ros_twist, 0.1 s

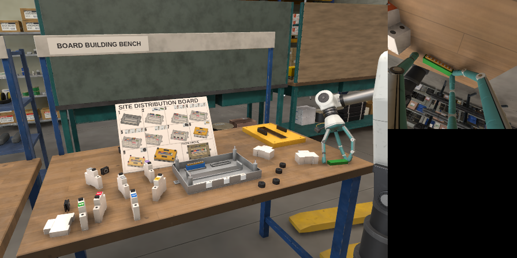R 286 -341 13, -58 29 -77, -45 -89 0, 64, tips 0 -102 197, 4 3 199, -7 3 200. Base. Camera -191 760 497, 79 -53 -30, -57 -82 -3

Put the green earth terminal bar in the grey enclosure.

twist: {linear: {x: 0.000, y: 0.000, z: 0.000}, angular: {x: 0.00, y: 0.00, z: 0.00}}
gripper: {position: 0.060}
thumb: {thumb_x: 0.000, thumb_y: 0.079, thumb_z: 0.023}
index: {index_x: -0.009, index_y: 0.007, index_z: 0.000}
middle: {middle_x: 0.033, middle_y: -0.021, middle_z: -0.015}
cmd_vel: {linear: {x: 0.000, y: 0.000}, angular: {z: 0.00}}
